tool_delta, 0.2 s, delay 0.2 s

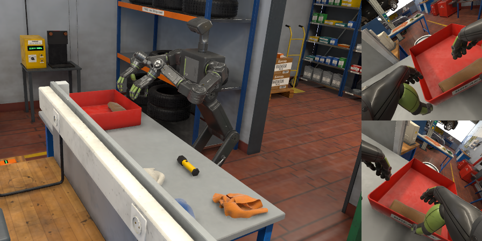R -280 637 2158, 9 99 -15, -84 -1 -54, 69, tips 15 5 124, 21 89 126, 4 89 126, -13 90 122, -27 91 109. L -200 638 2036, -10 98 16, 85 0 53, 70, tips 15 -5 124, 21 -89 125, 4 -89 125, -13 -90 122, -27 -91 109. Base. Camera 1670, 3 36 93, 100 -8 0

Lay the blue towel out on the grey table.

R492505502501501500501t500500500i500500500m500500500r500500500l500501500 L507495503499499500501t500500500i500500500m500500500r500500500l500499500 B492515500
